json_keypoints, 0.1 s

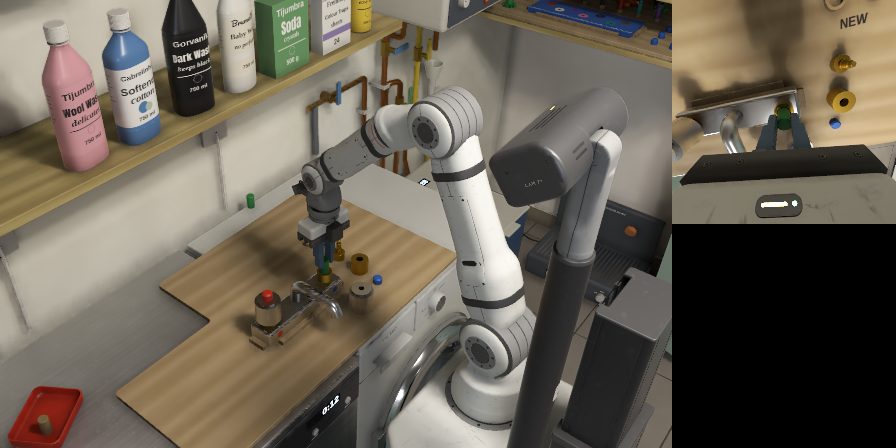R 511 -43 107, 0 0 -100, -12 -99 0, 19. Base. Camera -306 886 1147, 51 -61 -61, -77 -64 0
{"arm": {"points": [511.3, -43.3, 227.5, 513.2, -23.8, 107.5, 508.6, -62.2, 107.4]}, "base": [0.0, 0.0, 0.000]}

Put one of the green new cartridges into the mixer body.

{"arm": {"points": [512.0, -43.3, 217.2, 512.3, -33.0, 97.3, 509.9, -52.9, 97.2]}, "base": [0.1, 0.0, 0.000]}
